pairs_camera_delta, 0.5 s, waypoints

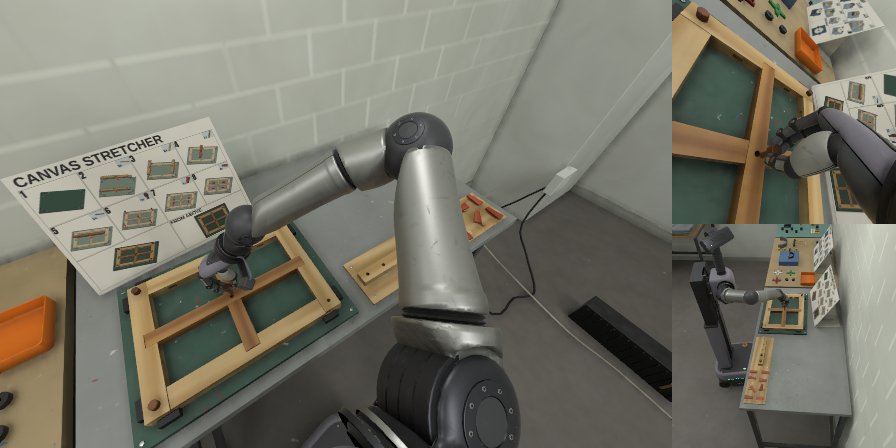R -239 135 574, 5 66 75, -100 8 0, 9, tips 13 27 104, 19 49 106, 5 48 106, -8 36 47. Base. Head -43 48. Camera 587, 0 -67 -74

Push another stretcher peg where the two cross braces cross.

position x=-2 y=+4 z=+3 rotation rx=+0.1 ry=-0.2 rz=+0.2 grip=-9 thumb thumb_x=+0 thumb_y=+7 thumb_z=-2 index index_x=+0 index_y=-3 index_z=-2 middle middle_x=+0 middle_y=-6 middle_z=-2 ring ring_x=+0 ring_y=+0 ring_z=+1 | base forward=+0 left=+0 turn_left=+0.0
